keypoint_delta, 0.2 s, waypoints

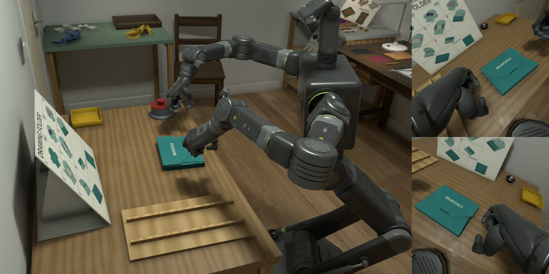R -74 687 1383, 26 93 -25, -91 15 -37, 18, tips 17 24 106, 17 70 108, 6 44 74, -10 40 66, -22 39 60. L 2 680 1098, 11 93 34, 99 -10 -4, 16, tips 17 -25 107, 17 -69 108, 6 -43 75, -10 -40 66, -22 -39 59. Base. Camera 783, 1 50 87, 100 -2 0

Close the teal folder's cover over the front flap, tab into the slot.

R488516480503497493509501506t500500500i499501500m500500500r500500500l500500500 L500501499504499500495499500t500500500i500500500m500500500r500500500l501500501 B500500500
